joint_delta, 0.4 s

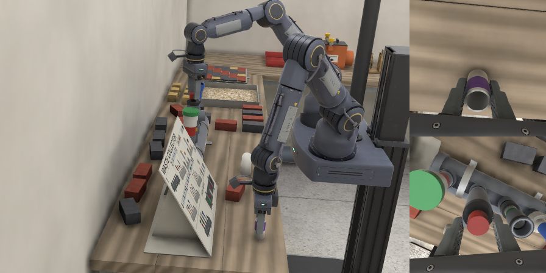R joints -26 51 1 60 -19 79 2, 558 -7 293, 0 0 -100, 50 -87 0, 40. L joints 30 35 -21 113 -6 19 -40, 307 455 41, 0 0 -100, 0 -100 0, 31. Torso joints 563. Base. Camera 415 1753 859, 5 -92 -38, -100 -7 5

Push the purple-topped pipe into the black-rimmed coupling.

R474416522603494495467503 L381351445526453638566469 B500500500
